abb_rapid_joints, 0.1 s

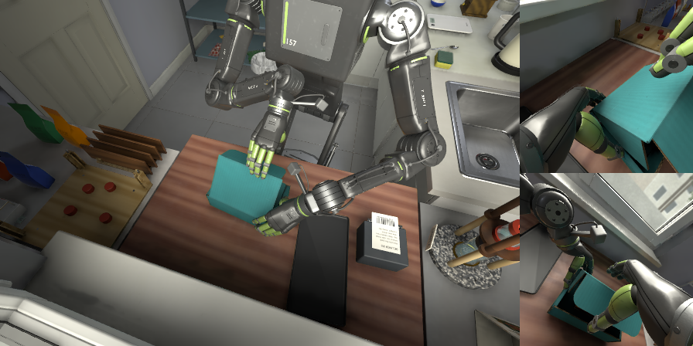R joints 42 4 -65 118 -2 -110 61, 408 56 203, 17 1 -99, 98 8 17, 96, tips 15 -12 123, 21 106 124, 5 106 126, -13 107 122, -28 103 103. L joints 39 38 -51 88 72 -54 22, 491 106 75, -31 -45 -84, -92 35 16, 96, tips 15 9 123, 21 -106 124, 4 -106 125, -12 -107 122, -28 -104 102. Torso joints 459. Base. Camera 782 245 770, -48 -29 -83, -50 86 -1
T_ROB_R: MoveAbsJ [41.6,3.5,-64.9,118.0,-1.8,-109.7,61.1], vmax, fine, tool0;
T_ROB_R: g_MoveTo 96.0;
T_ROB_R: Set_thumb [15.4,-11.8,123.1];
T_ROB_R: Set_index [21.0,105.8,123.7];
T_ROB_R: Set_middle [4.5,106.3,125.6];
T_ROB_R: Set_ring [-12.8,107.1,121.5];
T_ROB_R: Set_little [-27.6,103.0,103.0];
T_ROB_L: MoveAbsJ [38.5,37.9,-51.1,88.1,71.9,-54.1,22.2], vmax, fine, tool0;
T_ROB_L: g_MoveTo 96.0;
T_ROB_L: Set_thumb [15.4,9.2,122.5];
T_ROB_L: Set_index [21.0,-105.8,123.8];
T_ROB_L: Set_middle [3.9,-106.1,125.4];
T_ROB_L: Set_ring [-12.2,-106.6,121.5];
T_ROB_L: Set_little [-27.9,-104.2,102.3];
Set_torso [459.0];
Set_base [0.0,0.0,0.0];

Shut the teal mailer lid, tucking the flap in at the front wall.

T_ROB_R: MoveAbsJ [41.8,3.4,-63.1,115.0,0.4,-107.7,60.0], vmax, fine, tool0;
T_ROB_R: g_MoveTo 77.7;
T_ROB_R: Set_thumb [15.4,3.2,125.1];
T_ROB_R: Set_index [21.0,89.9,125.7];
T_ROB_R: Set_middle [3.5,95.8,125.6];
T_ROB_R: Set_ring [-12.8,96.1,121.5];
T_ROB_R: Set_little [-27.6,94.0,107.5];
T_ROB_L: MoveAbsJ [38.0,38.0,-51.2,88.3,71.4,-53.3,22.0], vmax, fine, tool0;
T_ROB_L: g_MoveTo 95.9;
T_ROB_L: Set_thumb [13.1,7.1,122.9];
T_ROB_L: Set_index [21.3,-105.9,124.1];
T_ROB_L: Set_middle [3.7,-105.7,125.6];
T_ROB_L: Set_ring [-12.2,-106.7,121.5];
T_ROB_L: Set_little [-27.8,-104.0,102.6];
